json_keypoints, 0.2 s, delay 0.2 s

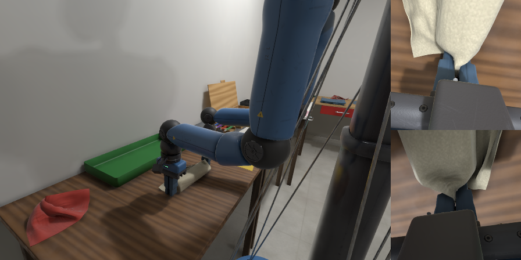R 392 -108 17, 0 0 -100, 100 0 0, 7. L 391 143 17, 1 0 -100, -100 0 -1, 9. Base. Camera -2 626 456, 50 -80 -32, -84 -54 4
{"right": {"points": [391.5, -108.1, 137.0, 378.0, -107.6, 16.9, 405.1, -107.5, 17.0]}, "left": {"points": [390.3, 143.3, 136.9, 376.4, 143.2, 16.9, 405.5, 143.3, 17.0]}, "base": [0.0, 0.0, 0.000]}

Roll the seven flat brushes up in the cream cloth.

{"right": {"points": [392.8, -106.2, 145.3, 379.5, -106.8, 25.3, 406.0, -106.7, 25.3]}, "left": {"points": [390.9, 143.3, 145.1, 377.0, 143.3, 25.2, 404.5, 143.4, 25.1]}, "base": [-0.1, 0.1, 0.000]}
